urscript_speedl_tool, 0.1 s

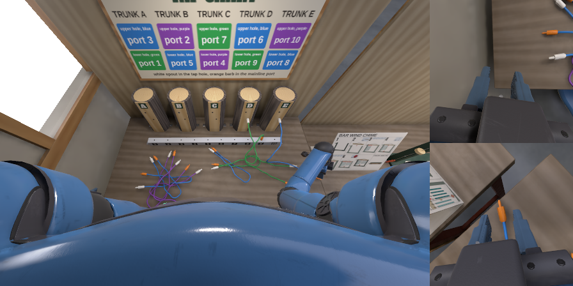R 608 808 235, 42 87 -26, -53 0 -85, 36. L -548 646 111, -22 84 50, 92 35 -19, 35. Base. Head 0 62. Camera 1738, 0 88 47, 100 0 0

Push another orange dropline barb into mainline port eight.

speedl(in_tool([-0.032, -0.004, 0.073, 0.09, 0.00, -0.15]), a=5) # right
rq_move(156) # right
speedl(in_tool([0.000, 0.000, 0.000, 0.00, 0.00, 0.00]), a=5) # left
rq_move(159) # left
set_base([0.000, 0.000, 0.00])
set_head([0.00, 0.00])
